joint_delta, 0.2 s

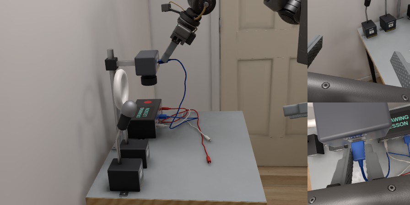R joints 131 20 -128 109 -71 -3 22, 598 -262 326, 49 -29 -82, -51 -86 0, 20. L joints 22 48 -7 134 -51 -19 -126, 521 220 282, 71 -66 -25, -69 -59 -42, 110. Torso joints 748. Camera 1039 743 578, -34 -88 -35, -92 38 -7

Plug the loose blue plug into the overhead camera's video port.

R487506492466511491466480
